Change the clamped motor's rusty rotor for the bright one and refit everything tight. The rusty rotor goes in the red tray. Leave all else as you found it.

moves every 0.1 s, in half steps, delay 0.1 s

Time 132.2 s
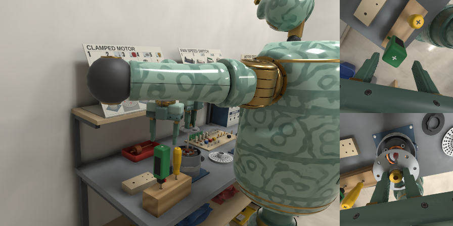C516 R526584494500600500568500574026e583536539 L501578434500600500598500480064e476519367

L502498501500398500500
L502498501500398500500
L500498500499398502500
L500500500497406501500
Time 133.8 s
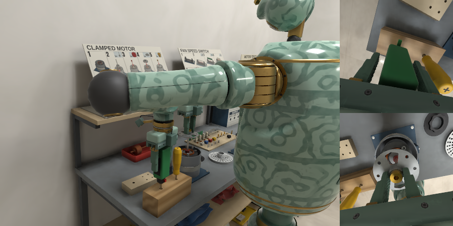C516 R526591494500600500568500573026e584540538 L500601434500600499556500583064e476526369

hold
hold
R500524500 L501498498500500500460
R500548500 L501498498500500500460
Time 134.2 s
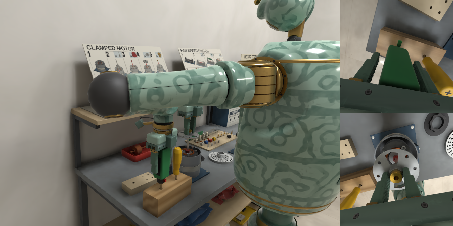C516 R526591494500600500568500574026e584541538 L500601434500600500556500583064e476527369

R501560498e511550487 L502500501500500500460
R503556499 L502500501500500500490
R503534499500500500500 L502500501500500500490
R500512500 L500500500500500500490
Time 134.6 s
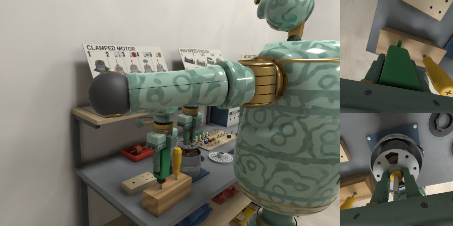C516 R526603494500600500568500574026e585549536 L500601434500600500556500583043e476527369

hold
hold
hold
R502502501 L500482500
R502506501 L500462500
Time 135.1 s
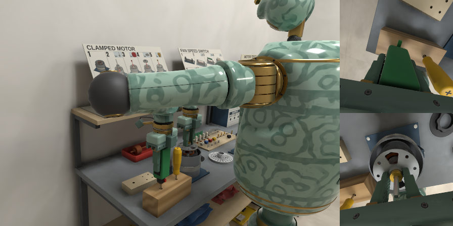C516 R526604494500600500568500574026e586551535 L500601434500600500556500583043e476527369

R503508499 L502438501
R501512498 L502420501
R501516498 L500412500
R503516499 L500416500
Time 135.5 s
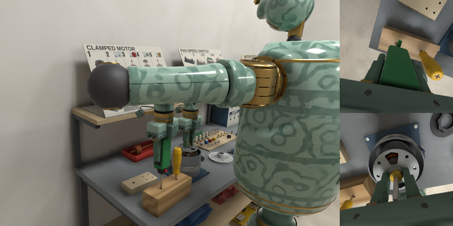C516 R526606494500600500568500573026e586552535 L500590434500600500556500583043e476522368

R502510501 L502446501
L502480501
L500496500
hold
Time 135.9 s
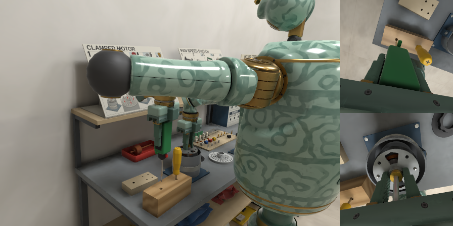C516 R526608494500600500568500574026e586553534 L500579434500600500556500583043e476516367

hold
hold
R502502501500500500516
hold
hold
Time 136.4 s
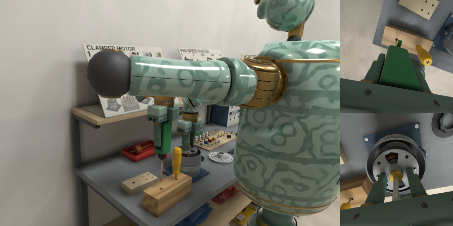C516 R526608494500600500568500574042e586553534 L500579434500600500556500583043e476516367

hold
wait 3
R515468495497500501514
R534444495497498503500
R567462509497498503500
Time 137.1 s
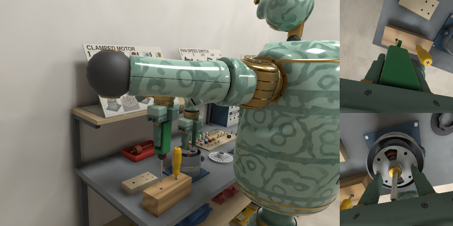C516 R528604493499600499568501574056e587552535 L500579434500600500556500583043e476516367

R593498525497498503500
R597520548495500502500
R586526567e613522541
R575528580498498499500
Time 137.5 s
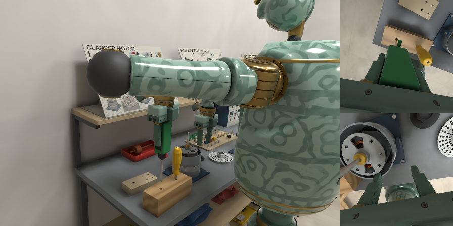C516 R545604500496600496567506574056e602551545 L500579434500600500556500583043e476516367

R571532587500498500500
R567532590
R565534590503502497500
R565540585504502495500
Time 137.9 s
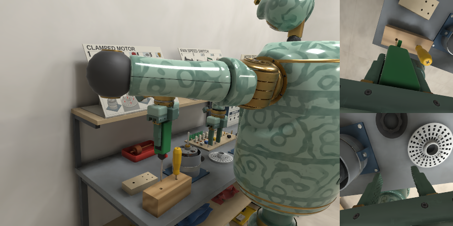C516 R560611519496600495566506574056e625553551 L500579434500600500556500583043e476516367

R561548579506502496500
R549560558
R534566536505500498500
R517544517
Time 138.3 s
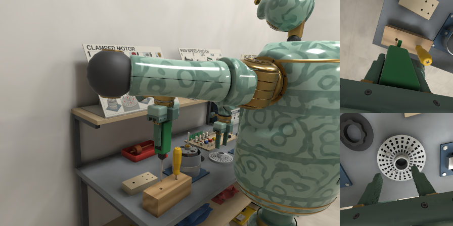C516 R571622533499600498567502574056e640553551 L500579434500600500556500583043e476516367

R505516504
hold
hold
R501518498
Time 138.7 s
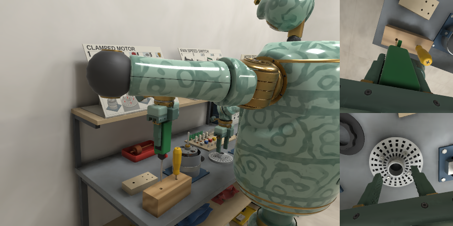C516 R572626534500600500567500574056e642555549 L500579434500600500556500583043e476516367

R499536497
R499538497
R501528498
R502516501
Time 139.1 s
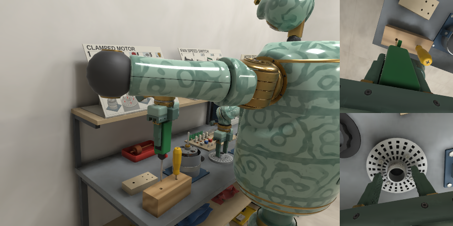C516 R572632534500600499567500574056e641558548 L500579434500600500556500583043e476516367

hold
hold
hold
R501498498500500500460
R501498498500500500460
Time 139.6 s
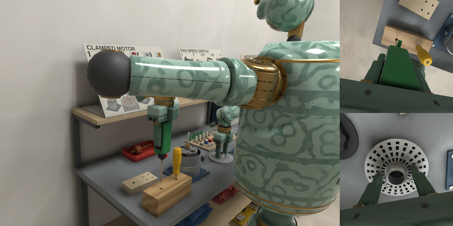C516 R572634534500600500567500574056e641559548 L500579434500600500556500583043e476516367

R500500500500500500460
R500500500500500500490
R502500501500500500490
R503500499500500500490
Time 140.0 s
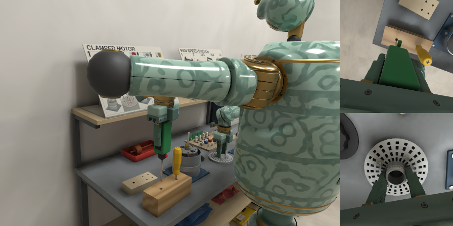C516 R572634534500600500567500574036e641559548 L500579434500600500556500583043e476516367

hold
hold
R500500500
hold
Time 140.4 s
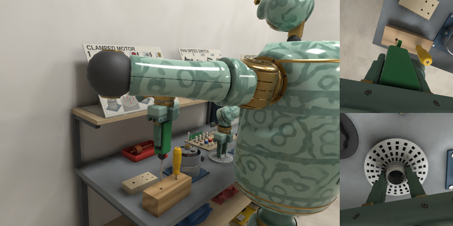C516 R572634534500600500567500574036e641559548 L500579434500600500556500583043e476516367

hold
R500496500
R500476500
R498452499
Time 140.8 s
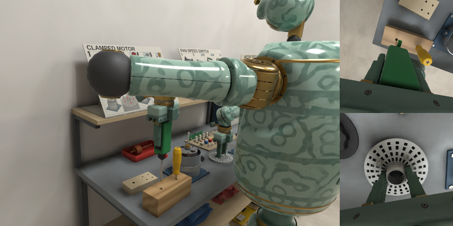C516 R572633534500600499567500574036e641559548 L500579434500600500556500583043e476516367

R488430491501500503500
R478418479502500507500
R465414468502500507500
R455416460502500507500
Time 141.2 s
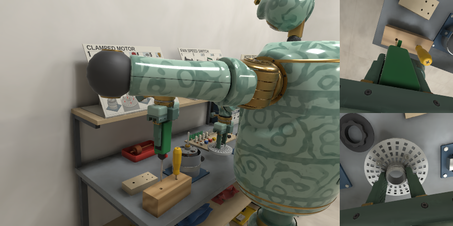C516 R569618531496600501567502574036e641554550 L500579434500600500556500583043e476516367

R448420456502500507500
R447426453502502507500
R446428451504502506500
R444432450504500506500
